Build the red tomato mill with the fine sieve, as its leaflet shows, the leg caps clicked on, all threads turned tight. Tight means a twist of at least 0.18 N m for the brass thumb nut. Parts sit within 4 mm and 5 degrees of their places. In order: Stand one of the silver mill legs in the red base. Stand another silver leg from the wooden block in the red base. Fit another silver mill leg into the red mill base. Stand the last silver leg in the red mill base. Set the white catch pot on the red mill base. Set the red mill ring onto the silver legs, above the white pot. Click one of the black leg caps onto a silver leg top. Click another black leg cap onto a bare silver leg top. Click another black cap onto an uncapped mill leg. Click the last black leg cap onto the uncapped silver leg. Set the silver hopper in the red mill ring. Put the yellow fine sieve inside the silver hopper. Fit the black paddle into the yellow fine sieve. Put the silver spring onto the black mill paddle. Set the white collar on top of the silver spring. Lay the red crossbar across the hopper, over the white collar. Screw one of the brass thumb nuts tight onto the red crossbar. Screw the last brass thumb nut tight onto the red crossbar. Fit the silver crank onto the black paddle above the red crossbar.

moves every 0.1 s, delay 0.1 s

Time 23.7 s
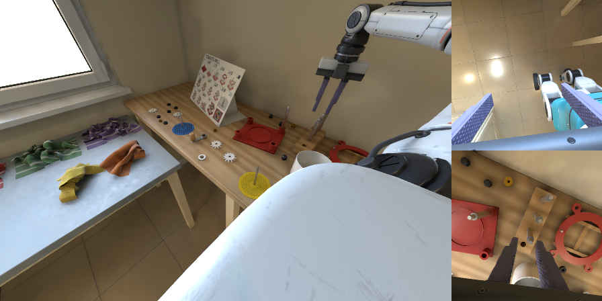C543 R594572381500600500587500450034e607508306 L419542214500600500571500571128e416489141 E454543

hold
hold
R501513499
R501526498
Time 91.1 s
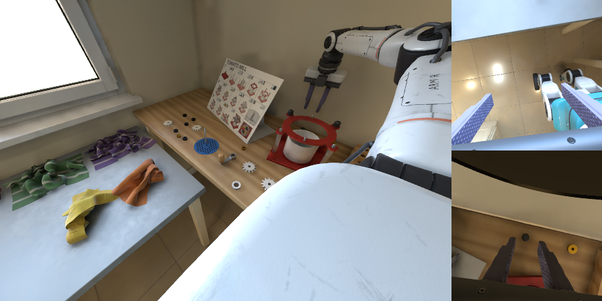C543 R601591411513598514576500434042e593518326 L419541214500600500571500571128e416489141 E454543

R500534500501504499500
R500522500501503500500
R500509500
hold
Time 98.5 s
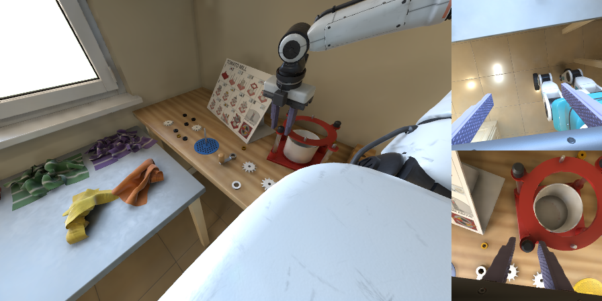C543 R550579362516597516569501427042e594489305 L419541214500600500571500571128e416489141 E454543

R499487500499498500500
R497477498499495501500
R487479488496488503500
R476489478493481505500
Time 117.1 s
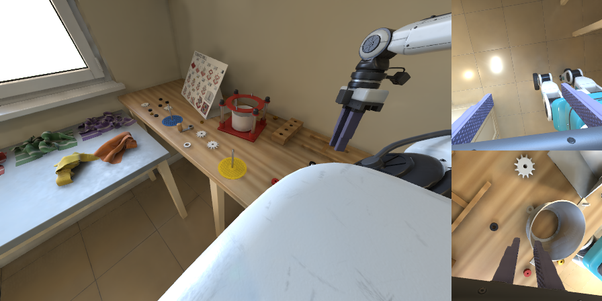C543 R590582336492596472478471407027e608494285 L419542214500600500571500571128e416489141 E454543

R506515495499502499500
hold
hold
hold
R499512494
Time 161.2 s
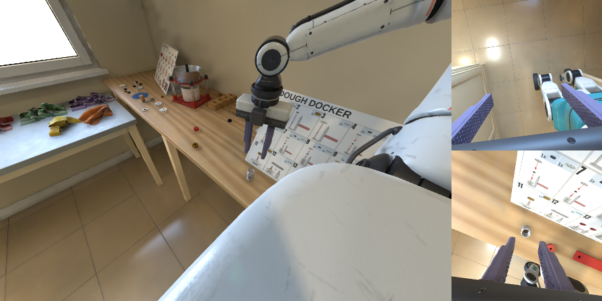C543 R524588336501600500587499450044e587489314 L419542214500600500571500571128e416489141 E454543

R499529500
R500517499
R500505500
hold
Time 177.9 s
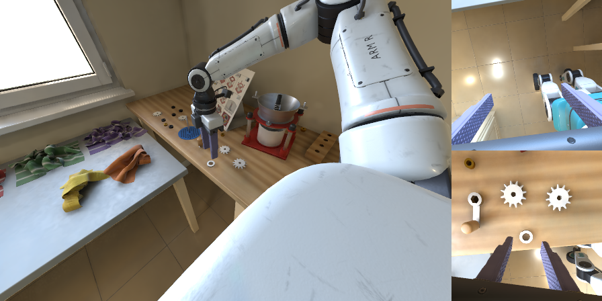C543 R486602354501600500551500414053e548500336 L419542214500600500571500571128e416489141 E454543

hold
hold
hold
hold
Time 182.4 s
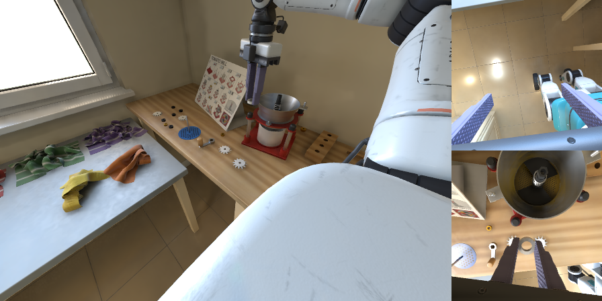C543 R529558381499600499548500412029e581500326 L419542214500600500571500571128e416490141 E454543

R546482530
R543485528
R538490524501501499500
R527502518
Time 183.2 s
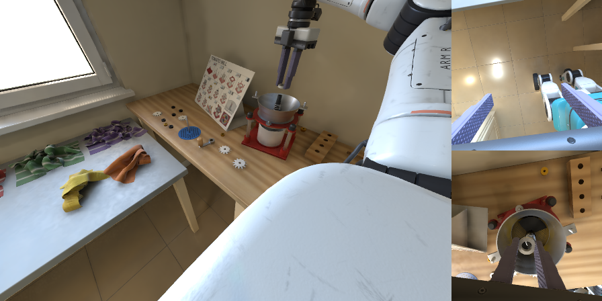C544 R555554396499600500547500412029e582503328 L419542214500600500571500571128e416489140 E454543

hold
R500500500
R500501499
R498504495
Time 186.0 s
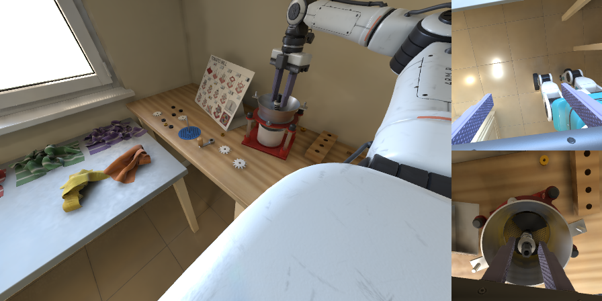C543 R553568391499600500547500412052e590511327 L419542214500600500571500571128e416489141 E454543

R500498500
R500489500
R500479500
R500477500
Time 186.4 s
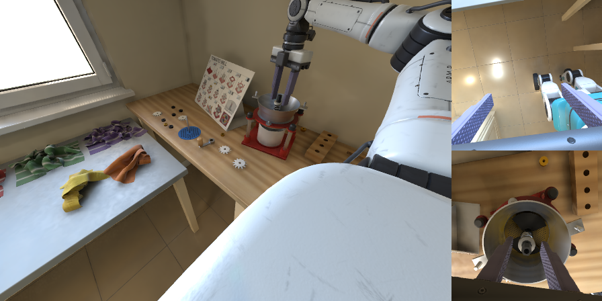C543 R553563391499600500547500412052e589509326 L419542214500600500571500571128e416489140 E454543

R500480500
R500488500
hold
hold
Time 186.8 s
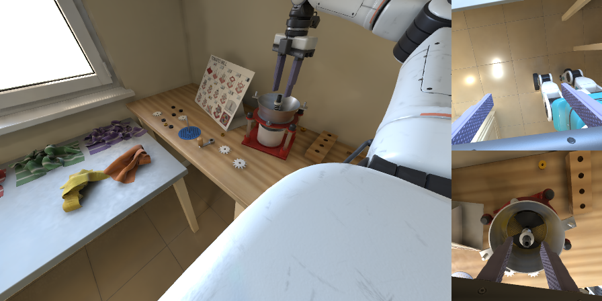C543 R553558391499600500547500412052e587506326 L419542214500600500571500571128e416489141 E454543

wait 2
Re496488496
Re492478492
Re490477492
Re489478492
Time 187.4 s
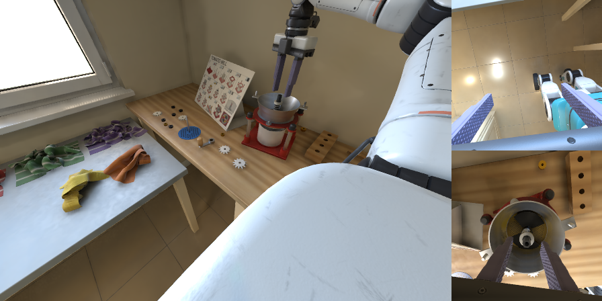C543 R553557391500600500547500412052e584498323 L419542214500600500570500571128e416489141 E454543

R500500500e487478493
Re485478493
Re483479493
Re484483495
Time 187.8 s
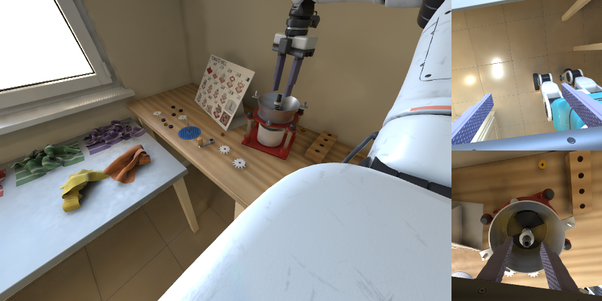C543 R553558391499600500547500412052e578489320 L419542214500600500571500571128e416489141 E454543

hold
hold
hold
R498491495500489500500e507503498
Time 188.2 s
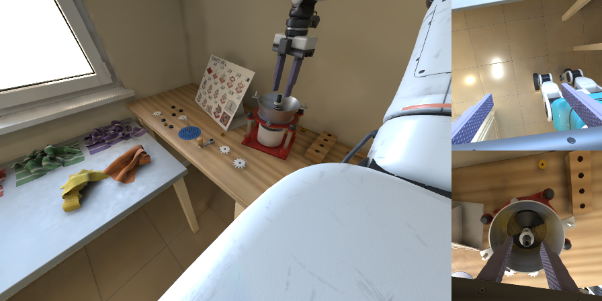C543 R553558391499600500547500412052e576487320 L419542214500600500571500571128e416489141 E454543

R494484487500478500500e513502494
R490492476500474500500
R486505468500473500500
R483512464500472500500
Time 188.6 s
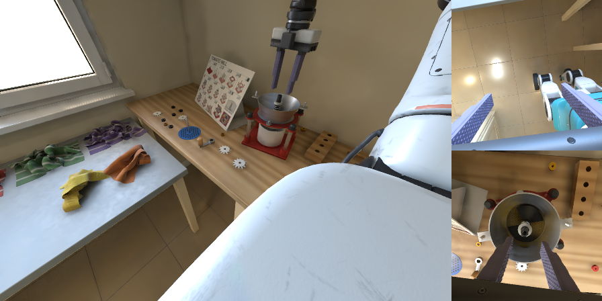C543 R550554384499600500573501431052e583487315 L419542214500600500571500571128e416489141 E454543

R483513462499472500500
R483513461499472500500e516503488
R482514460499472500500e514503489
R482514460500472500500
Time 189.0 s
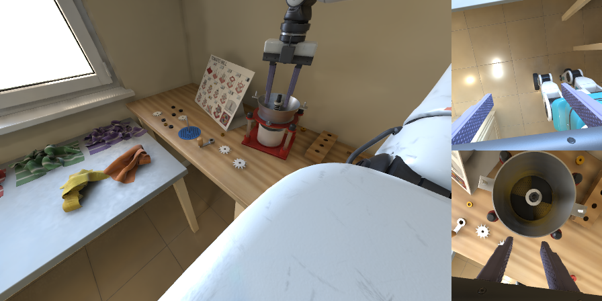C543 R542560367500600500595500469052e591489309 L419542214500600500571500571128e416489141 E454543

R482514461499472500500
R482514462499472500500
R482514462499472500500
R484516463499472500500
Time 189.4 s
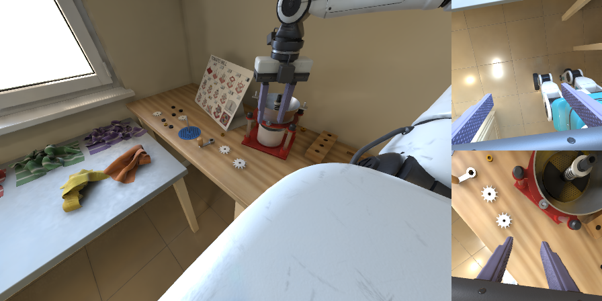C543 R533567350500600500599500512052e596492307 L419542214500600500571500571128e416489141 E454543

R486518467499472500500e504509504
R488523474499472501500e503511508
R491528480499472501500
R494529488500476500500
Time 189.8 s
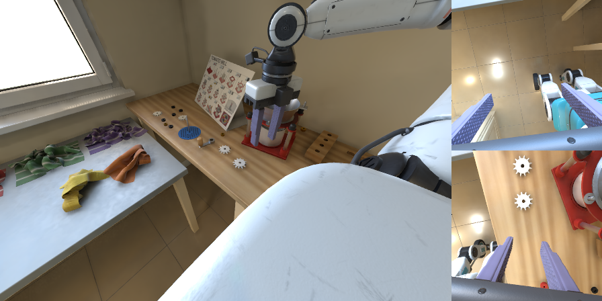C543 R528576336500600500585500553052e597498311 L419542214500600500571500571128e416489141 E454543

R497526494500482500500
R499515498500490500500
hold
R500500500
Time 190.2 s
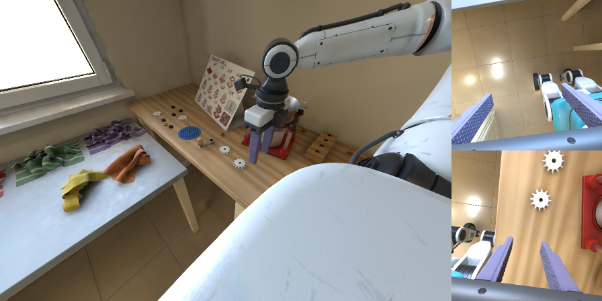C543 R526585334500600500570500571052e597501314 L419542214500600500571500571128e416489140 E454543

hold
hold
B497500500
B492500500
B487500500
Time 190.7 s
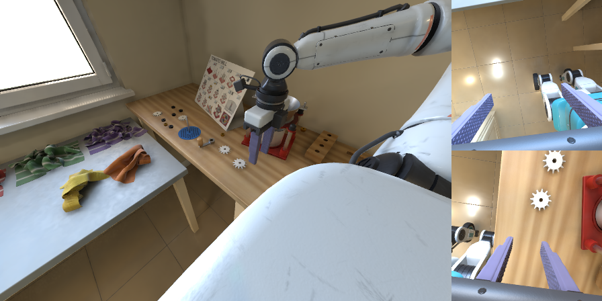C544 R526585334500600500570500571052e598501314 L419542214500600500571500571128e417489140 E454543

B482500500
B477500501
B472500501
B468500501
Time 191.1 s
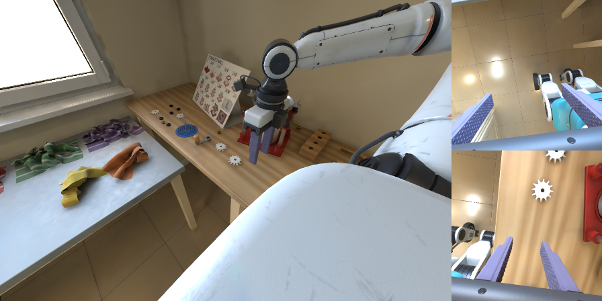C544 R526585334500600500570500571052e598501313 L419542214500600500571500571128e417489139 E454543

B463500501
B458500501
B454500501
B451500501
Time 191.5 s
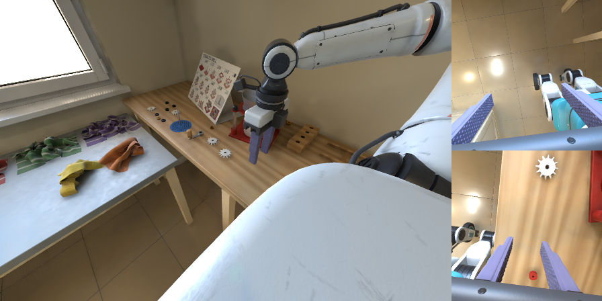C544 R526585334500600500570500571052e599501312 L419542214500600500571500571128e418489138 E454543

B447500501
B443500501
B440500501
B438500501
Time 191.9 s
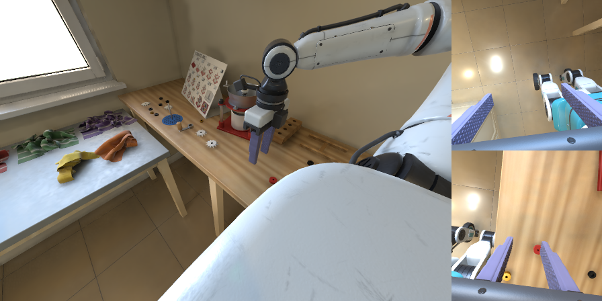C544 R526585334500600500570500571052e600501312 L419542214500600500571500571128e419489138 E454543

B435500502
B433500502
B431500501
B429500501
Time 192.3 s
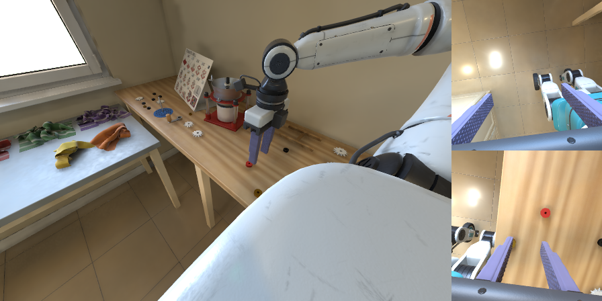C543 R526585334500600500570500571052e600501312 L419542214500600500571500571128e419489138 E454543

B428500502
B428499502
B428499501
B428500501
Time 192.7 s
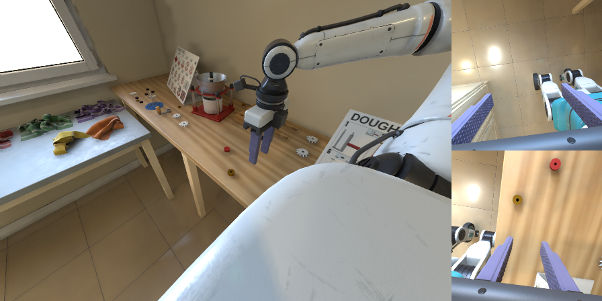C543 R526585334500600500570500571052e600501312 L419542214500600500571500571128e419489138 E454543

B428500502
B428500502
B429500502
B431500501
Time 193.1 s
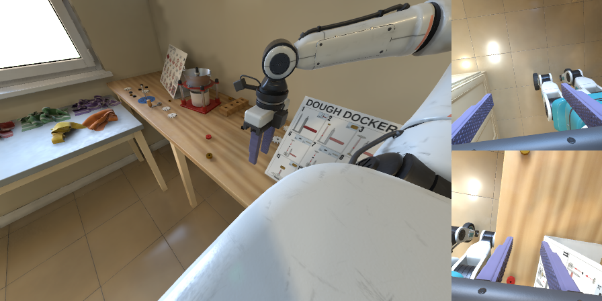C543 R526585334500600500570500571052e600501312 L419542214500600500571500571128e419489138 E454543

B433500501
B435500501
B438500502
B441500502
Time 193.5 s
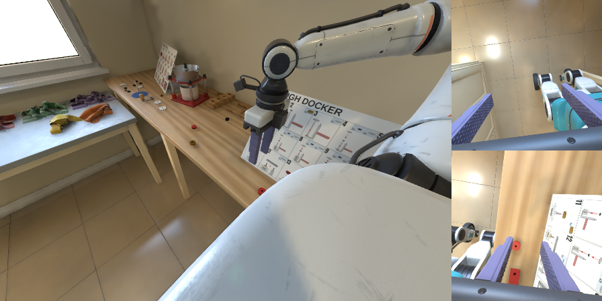C543 R526585334500600500570500571052e599501312 L419542214500600500571500571128e418489138 E454543

B444500501
B447500501
B451500501
B455500501
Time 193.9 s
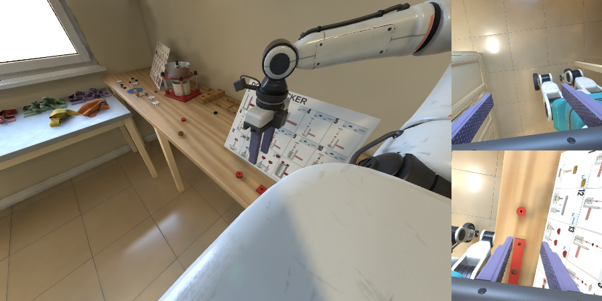C543 R526585334500600500570500571052e599501313 L419542214500600500571500571128e418489139 E454543

B459500501
B463500501
B468500501
B473500500
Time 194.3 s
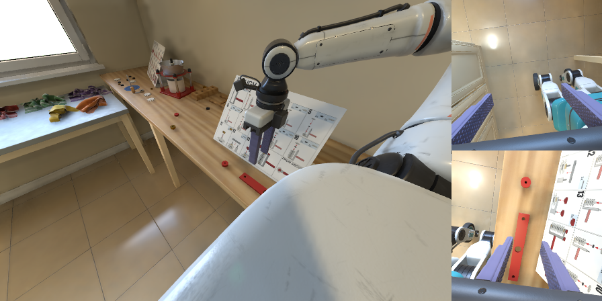C543 R526585334500600500570500571052e598501313 L419542214500600500571500571128e417489139 E454543

B477500500
B482500500
B488500501
B493500501
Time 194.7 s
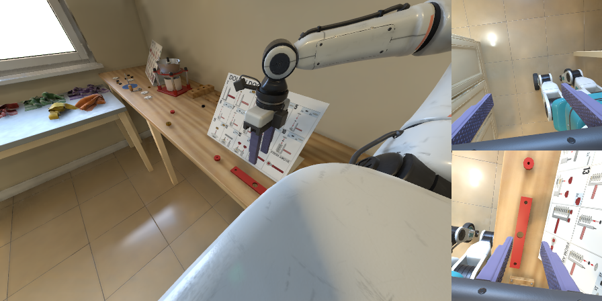C543 R526585334500600500570500571052e597501314 L419542214500600500571500571128e416490140 E454543

hold
hold
R498512495500501500500
R497524491
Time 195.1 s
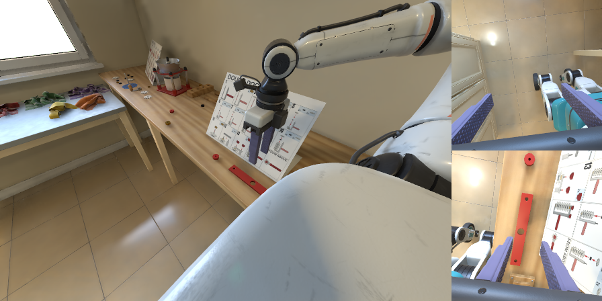C543 R526585334500600501571499571052e597502315 L419542214500600500571500571128e416489141 E454543

R497532491500502500500
R498535493500503500500
R499532496
R499525498500501500500
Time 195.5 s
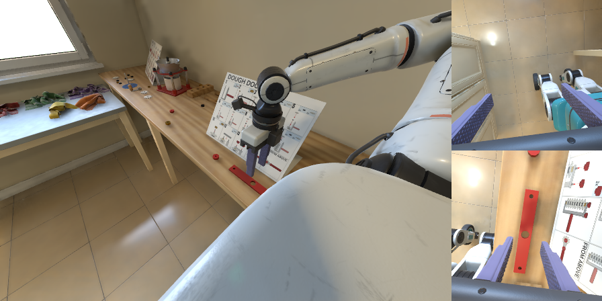C543 R525600330501600500573499568052e594506321 L419542214500600500571500571128e416489140 E454543

R499513499
R500504500
R500500500500500501500
hold
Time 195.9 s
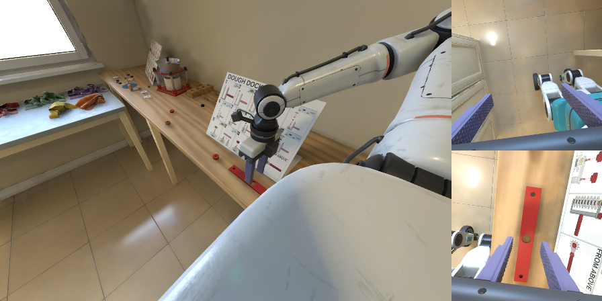C543 R525605330501600500573499568052e594508322 L419542214500600500571500571128e416489141 E454543

hold
R500510500
R500519500500499500500
R500521500
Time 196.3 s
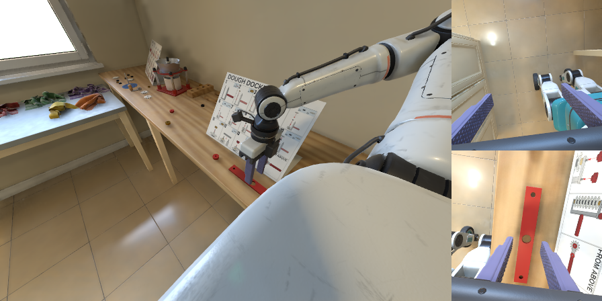C543 R525608330500600500573500568052e593510324 L419542214500600500571500571128e416489141 E454543

R500518501
R500514500e498507505
R500510500e497504504
R500505500
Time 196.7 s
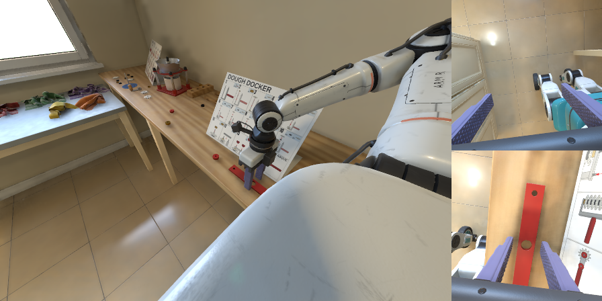C543 R525615330500600500573500569052e592514326 L419542214500600500571500571128e416489141 E454543

hold
hold
R500500500500500500460
R500500500500500500460
R500500500500500500460
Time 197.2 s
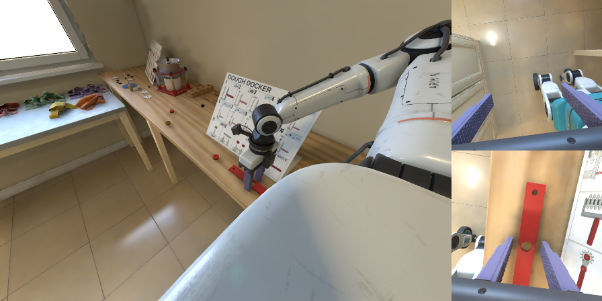C543 R525616330500600500573500569052e592515326 L419542214500600500571500571128e416490140 E454543

hold
R500500500500500500460
hold
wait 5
R500488500
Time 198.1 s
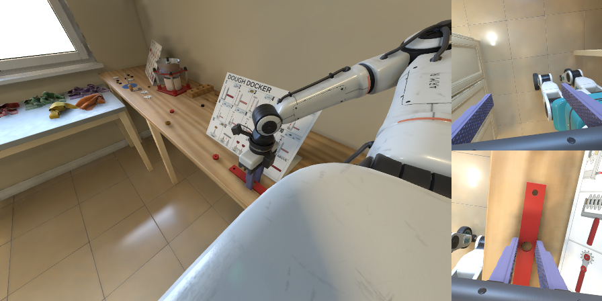C543 R525616330500600500573500569032e592515326 L419542214500600500571500571128e416490141 E454543

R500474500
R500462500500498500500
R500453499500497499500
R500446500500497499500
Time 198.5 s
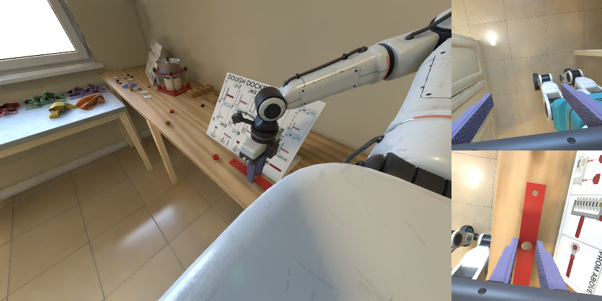C543 R525600330500600500571500570032e594505320 L419542214500600500571500571128e416489141 E454543

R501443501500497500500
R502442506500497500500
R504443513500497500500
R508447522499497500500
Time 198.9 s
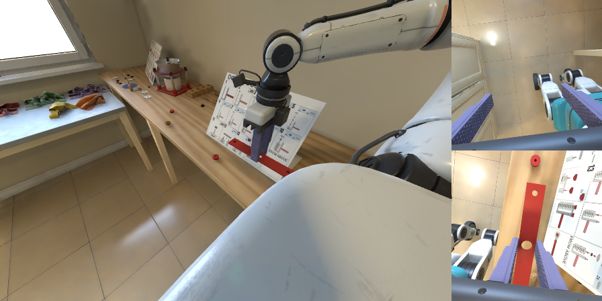C543 R526575333500600501568500574008e598499312 L419542214500600500571500571128e416489141 E454543

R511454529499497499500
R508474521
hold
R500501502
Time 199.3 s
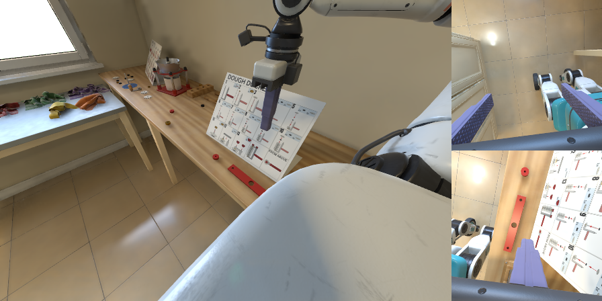C543 R529562340500600499566500575000e598498310 L419542214500600500571500571128e416489140 E454543

hold
R500500500500500500509
R498508494500501500500
R494519487500502500520
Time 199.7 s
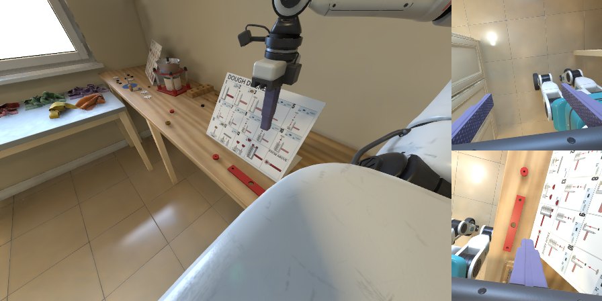C543 R529563339500600500566500575004e597498311 L419542214500600500571500571128e416490140 E454543

R491530483500503500500
R490540482500503500515
R491547484500504500500
R493551487500505501511
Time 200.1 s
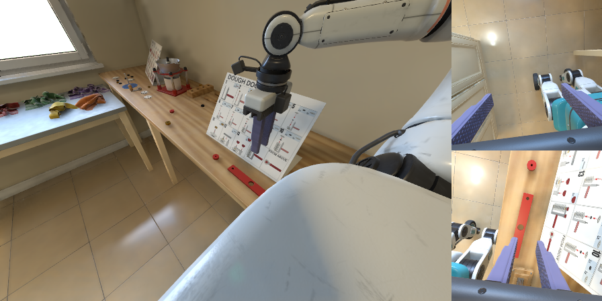C543 R525580332501600500570499572035e596500315 L419542214500600500571500571128e416490141 E454543

R496549491500505501500
R498544495500504501506e491509514
R498537498500503501500
R499529500
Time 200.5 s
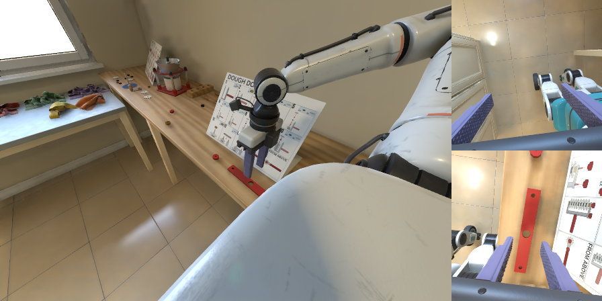C543 R523600329500600500574500567052e592504321 L419542214500600500571500571128e416489140 E454543

R500518500501501500500
hold
hold
hold
